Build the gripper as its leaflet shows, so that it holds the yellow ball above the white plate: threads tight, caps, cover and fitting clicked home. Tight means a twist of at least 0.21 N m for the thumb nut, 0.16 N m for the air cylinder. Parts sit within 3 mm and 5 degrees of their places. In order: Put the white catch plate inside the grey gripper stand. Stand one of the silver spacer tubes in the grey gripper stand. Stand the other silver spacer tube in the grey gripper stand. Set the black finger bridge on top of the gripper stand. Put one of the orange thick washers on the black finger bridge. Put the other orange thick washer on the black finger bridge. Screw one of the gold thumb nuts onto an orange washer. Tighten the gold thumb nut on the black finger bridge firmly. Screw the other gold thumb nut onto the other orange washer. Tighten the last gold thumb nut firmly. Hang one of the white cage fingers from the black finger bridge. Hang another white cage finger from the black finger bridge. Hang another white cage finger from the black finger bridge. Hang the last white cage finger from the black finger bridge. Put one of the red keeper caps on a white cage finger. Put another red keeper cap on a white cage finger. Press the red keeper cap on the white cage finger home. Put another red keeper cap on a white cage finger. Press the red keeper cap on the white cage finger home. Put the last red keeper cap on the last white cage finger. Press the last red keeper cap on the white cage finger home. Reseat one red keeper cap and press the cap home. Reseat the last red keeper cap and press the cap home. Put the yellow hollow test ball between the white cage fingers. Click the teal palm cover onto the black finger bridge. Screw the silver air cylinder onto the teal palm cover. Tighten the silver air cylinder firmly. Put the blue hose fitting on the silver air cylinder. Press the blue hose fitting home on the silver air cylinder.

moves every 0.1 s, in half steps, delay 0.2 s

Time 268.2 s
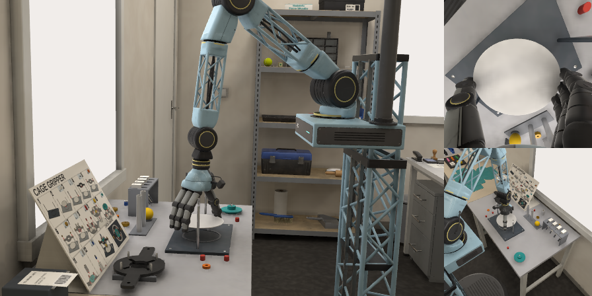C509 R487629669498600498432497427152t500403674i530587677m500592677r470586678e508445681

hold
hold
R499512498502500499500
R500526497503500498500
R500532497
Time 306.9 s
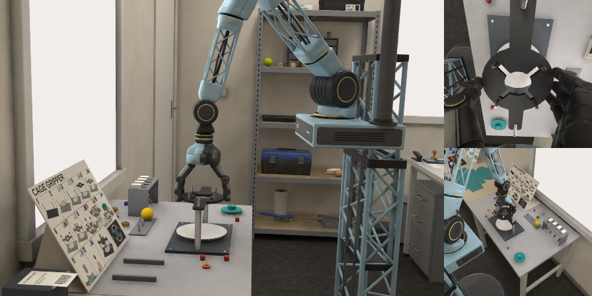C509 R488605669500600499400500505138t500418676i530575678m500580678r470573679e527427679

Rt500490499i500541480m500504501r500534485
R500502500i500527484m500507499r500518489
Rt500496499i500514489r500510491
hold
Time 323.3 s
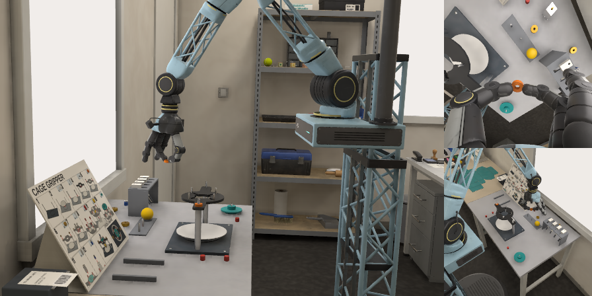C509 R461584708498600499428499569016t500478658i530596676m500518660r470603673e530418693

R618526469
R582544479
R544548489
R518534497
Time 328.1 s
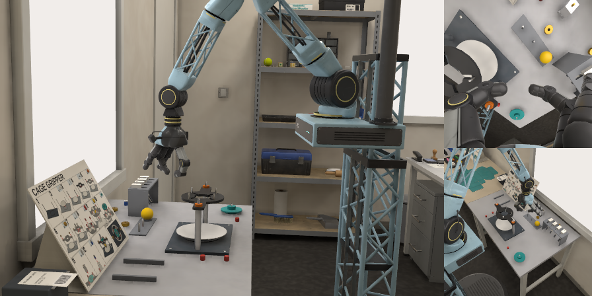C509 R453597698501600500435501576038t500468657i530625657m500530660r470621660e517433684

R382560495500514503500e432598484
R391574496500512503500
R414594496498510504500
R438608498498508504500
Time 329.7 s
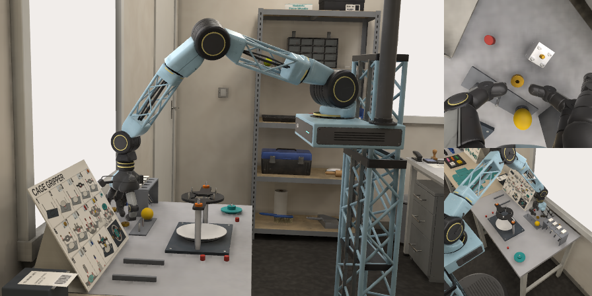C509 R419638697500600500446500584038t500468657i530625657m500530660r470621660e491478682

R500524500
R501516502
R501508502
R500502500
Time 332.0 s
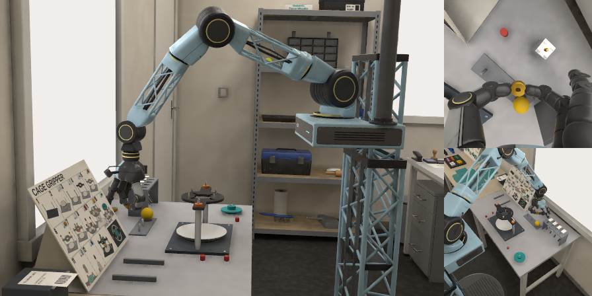C509 R426621697498600499430499572022t500476657i530603673m500522658r470604672e499457685

R608424505500446497500i500498501r500496501
R615432505500446497500i500499500m500476488r500498500
R619440509500446497500r500498501
R622446507502448496500i500499500r500497501
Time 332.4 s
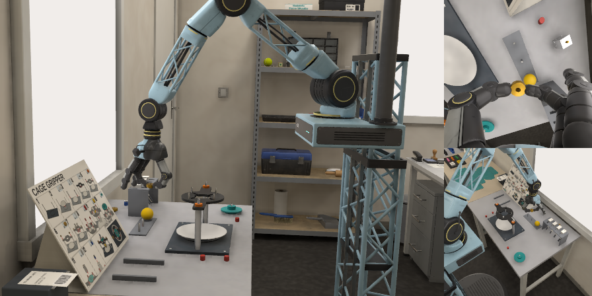C509 R447604698499600499409499541022t500476657i530597676m500522658r470598675e513434692

R626454506502450496500i500498501
R628462505500454497500
R616474506500462497500
R590490506500474497500t500514493m500477488
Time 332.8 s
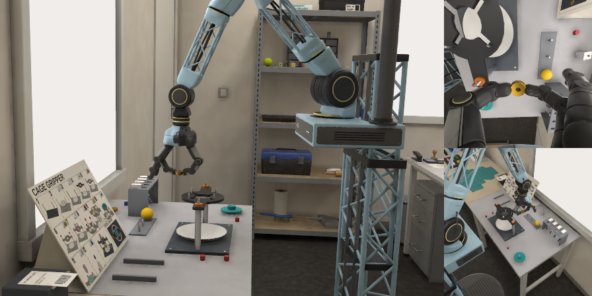C509 R473593699499600499400499504022t500476657i530596676m500522659r470594676e528418700

R558500503500484497500
R525502503
hold
hold
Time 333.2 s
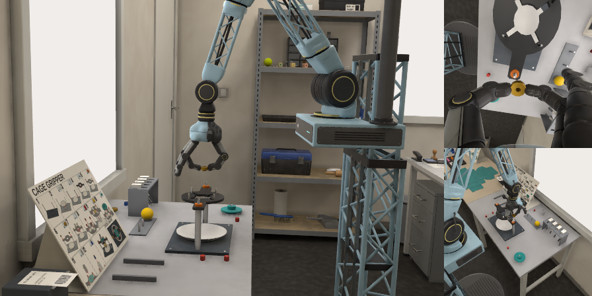C509 R489591700500600499401499487022t500476657i530595677m500522659r470594676e533413703

hold
R502516499
R502534496
R500542497
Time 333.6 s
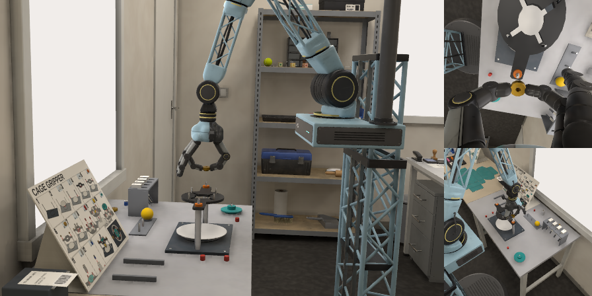C509 R490591700500600499401500487022t500476657i530595677m500522659r470594676e532414702

R500538500
R503530500
R500522500
R500512500
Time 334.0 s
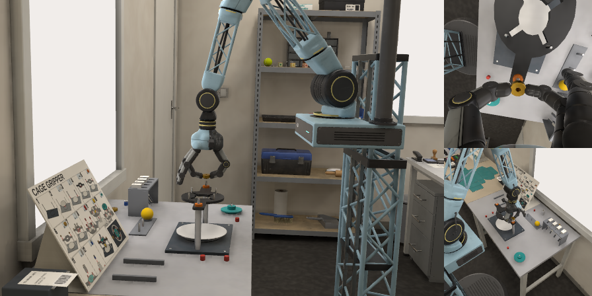C509 R490599700501600499401501487022t500476657i530595677m500522659r470594676e525420702

hold
hold
R500502500
R500506500
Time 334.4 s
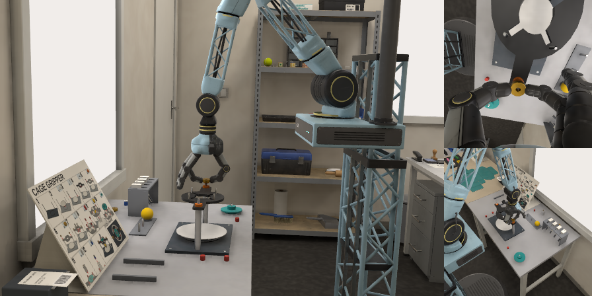C509 R490602700500600499401500487022t500476657i530595677m500522659r470594676e523421702

R500508500t500513494m500478488
R500508500
hold
hold
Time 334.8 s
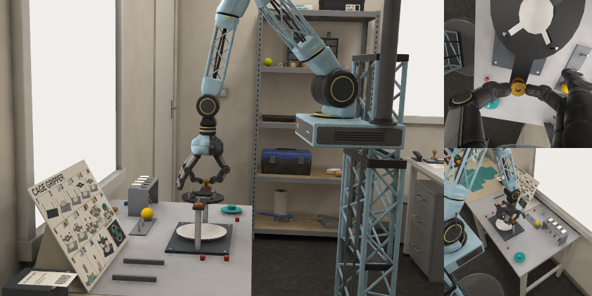C509 R490603700500600499401500487022t500476657i530595677m500522659r470594676e522422702

Ri500509495r500508497
Ri500516491r500516491
Ri500516491r500516491
Ri500515490r500515490
Ri500515489r500515489
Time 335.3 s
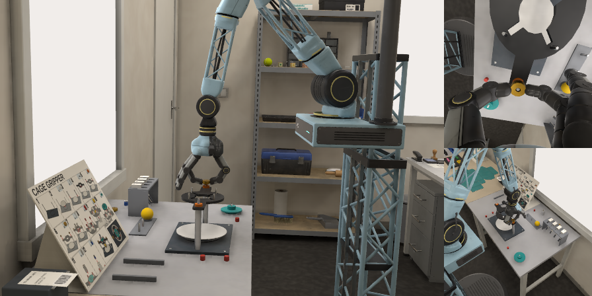C509 R490603700500600499401500487022t500476657i530606671m500522659r470605671e522422702

Ri500514489r500512491
Rr500508494
Rr500506495
hold
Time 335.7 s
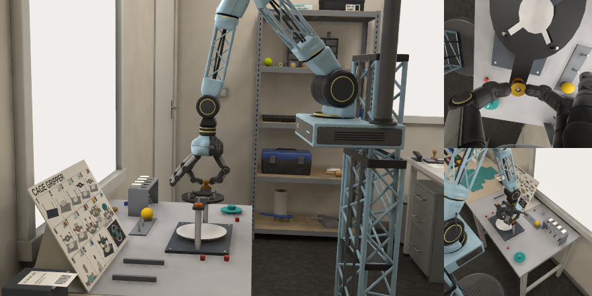C509 R490603700500600499401500487022t500476657i530624658m500522659r470622659e522422702

hold
R500502500500532500500
R500502500500566500500
R502502499500590500500
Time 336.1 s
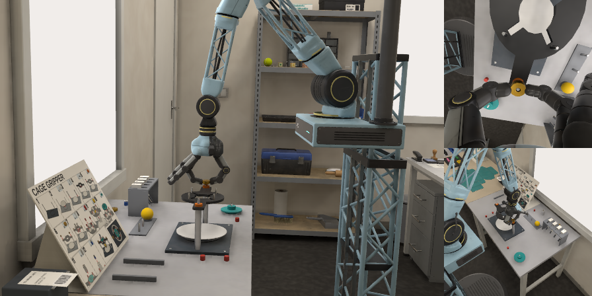C509 R490603700500600499400500496022t500476657i530626656m500522659r470626656e522422702

R502502499500602500500
R500502500499608498500
R500502500500610500500e509508450
R500502500500610500500
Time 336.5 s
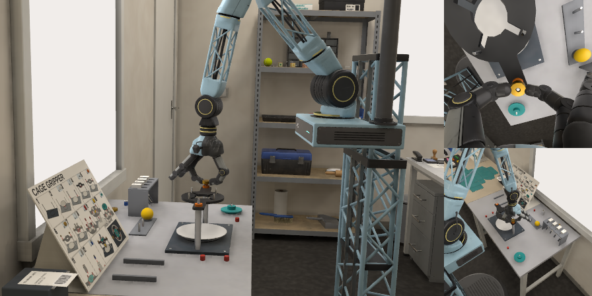C509 R490603700500600499422501562022t500476657i530626656m500522659r470626655e524423695

R500502500500610500500
R501502502500610500500
R501502502500608500500
R501504502500604500500
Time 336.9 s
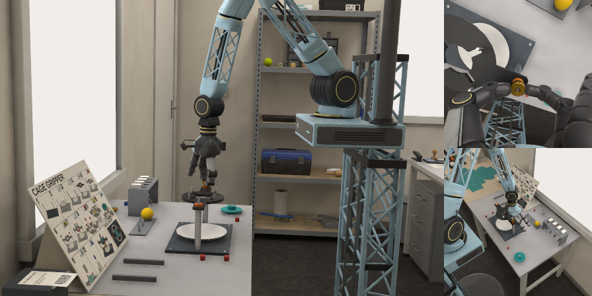C509 R490603699500600499491501600022t500476657i530626656m500521658r470626655e526424683

R500502503500602500500e515520438
R500502503500600500500
R501504502500596500500
R500502503500594500500
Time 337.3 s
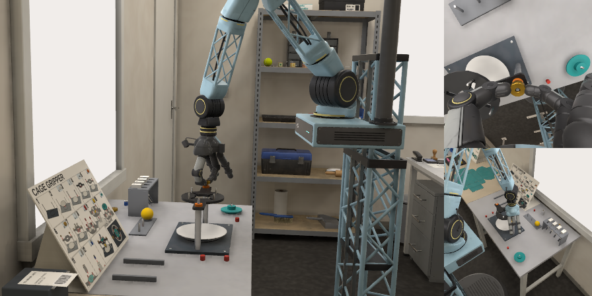C509 R490603699500600500562500578022t500476657i530626656m500521658r470626655e530428671

R500502503500592500500
R502504503501592502500
R502504503500590500500e511524456
R501502504500588500500
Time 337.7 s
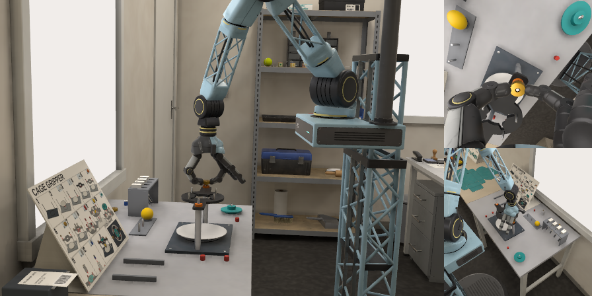C509 R490603699500600501598500521022t500476657i530626656m500521658r470626655e532432661

R501502504500586500500
R502502503500580500500
R502502503500558500500
R504502505498528501500
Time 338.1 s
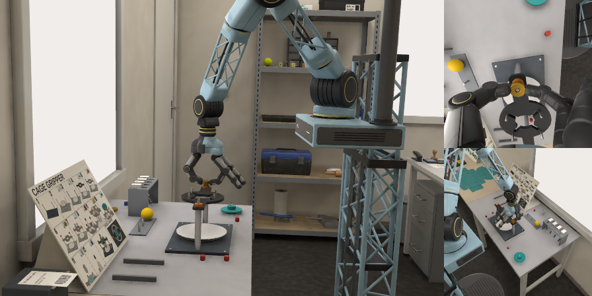C509 R490603699500600501592500460022t500476657i530626656m500521658r470626655e535437653

hold
R504502505500500500500
hold
Rt500513494m500479489
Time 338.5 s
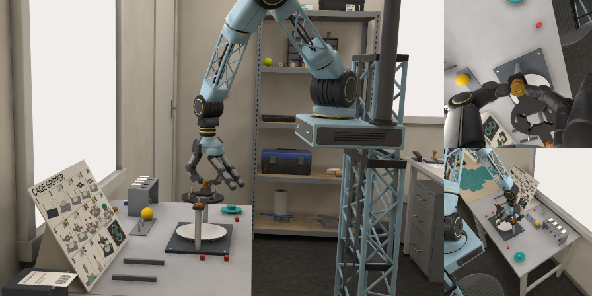C509 R490603699500600501586500449022t500476657i530626656m500521658r470626655e535437652

Rt500506498m500489496
Rt500499500m500499500
Rm500500501
R502504503m500501500
Rt500500499
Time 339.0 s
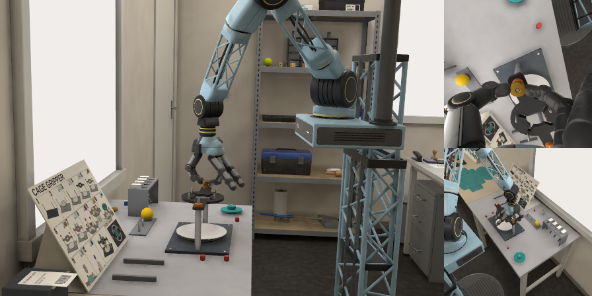C509 R490603699500600501586500449024t500474657i530626656m500522659r470626655e535437652

Rt500499500m500501500
Rt500496500m500503499
Rt500495500m500504499
Rm500503500
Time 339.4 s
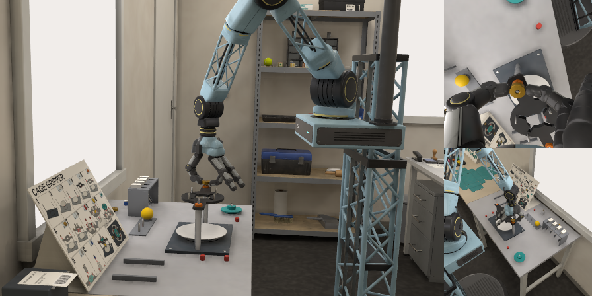C509 R490604699500600501586500449027t500473657i530626656m500524659r470626655e535438652

Rt500499501m500502501r500499501
Ri500499501
Rm500501501
Rm500501501
hold
R500500500500478500500e498498501
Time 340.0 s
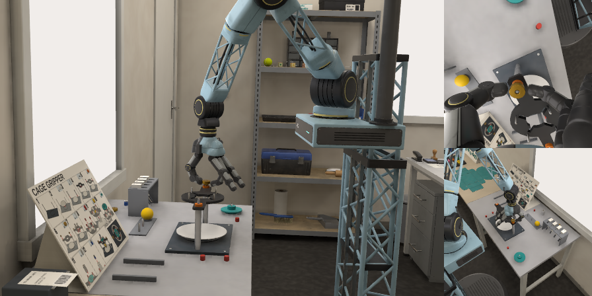C509 R490604699500600501586500449034t500469657i530625657m500528659r470625656e535438652

R499500498500446500500
R498500497500424500500
R499500498500416500500
R500498500500414500500
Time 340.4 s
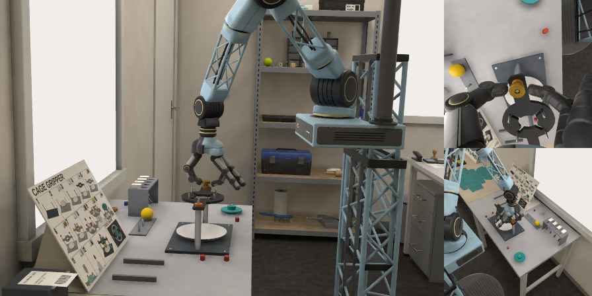C509 R490604699500600501598500481035t500470658i530625657m500528660r470625656e533436655

R501500502500414500500e491482535
R501500502500412500500
R500500500500410500500
R501498502500410500500
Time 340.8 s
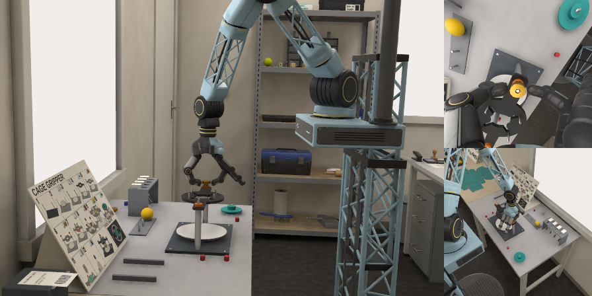C509 R490604699499600500590500544035t500470658i530625657m500528660r470625656e531432664

R501500502500408500500
R501500502502404499500
R498500501500402500500
R500500500500398500500
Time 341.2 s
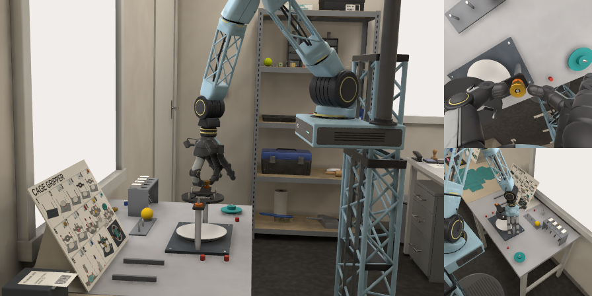C509 R490604699499600500540500592035t500470658i530625657m500528660r470625656e528427674

R500500503500394500500
R500498500500390500500
R498498501500388500500
R500500503500386500500
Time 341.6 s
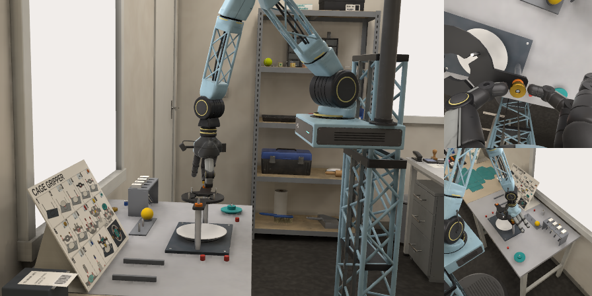C509 R490604699499600500463500593035t500470658i530625657m500528660r470625656e525424687

R498500501500386500500
R498500501502386499500
R498500501502386499500
R500500500499386498500
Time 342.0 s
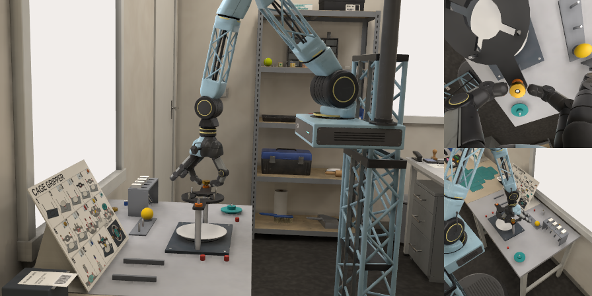C509 R490604700500600500405500532035t500470658i530625657m500528660r470625656e523423697

R500498500499386498500
R498498501500386500500
R499500498500386500500
R499502498500384500500e491502525
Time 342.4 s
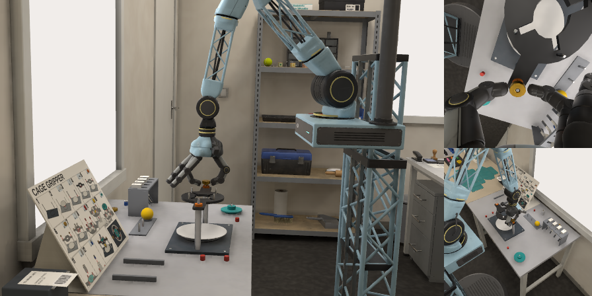C509 R490604700500600500414500449035t500470658i530625657m500528660r470625656e521423705

R500500500500384500500
R502500499500386500500
R502500499500386500500
R500500500501386502500
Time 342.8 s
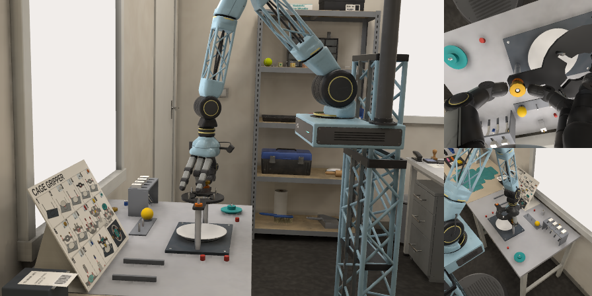C509 R489604700501600500484500401035t500470658i530625657m500528660r470625656e519423711

R500500500501386502500
R502500499500392500500
R500500500500406500500
R500500500500432500500
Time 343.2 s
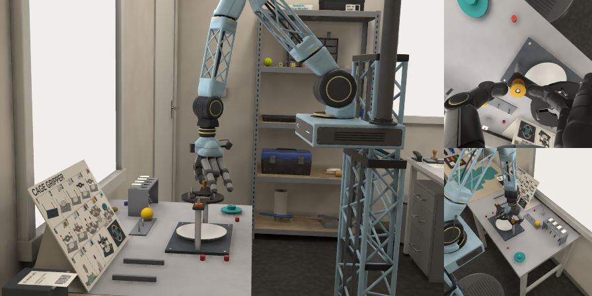C509 R490604699500600501563500422035t500470658i530625657m500528660r470625656e518424719

R500500497500466500500
hold
hold
hold
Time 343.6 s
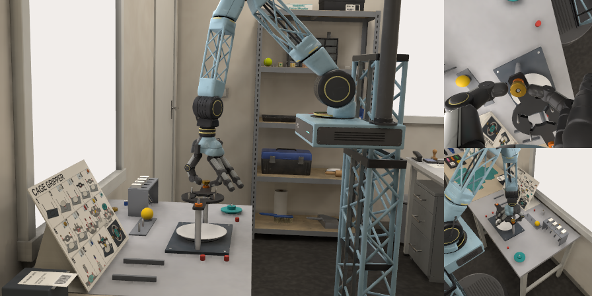C509 R489604699500600501585500447035t500470658i530625657m500528660r470625656e517424723

R503498500t500503500m500497500
Rt500505500m500494500
Rm500495500
Rt500504500m500495500
